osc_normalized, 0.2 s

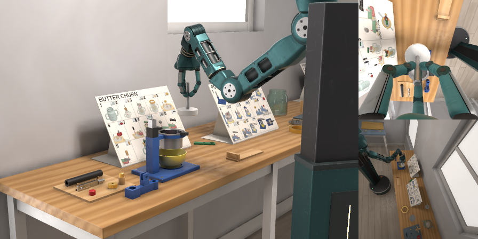R 520 279 284, 2 -2 -100, -99 -17 -2, 8, tips 0 -15 152, 10 6 153, -9 5 152. Base. Camera -1232 725 567, 95 -22 -21, -23 -97 0

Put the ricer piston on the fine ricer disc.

[-0.175, 0.213, -0.068, -0.005, -0.001, 0.120, 1.00, 0.000, 0.000, 0.000, 0.000, 0.000, 0.000, 0.000, 0.000, 0.000, 0.000, 0.000, 0.000]
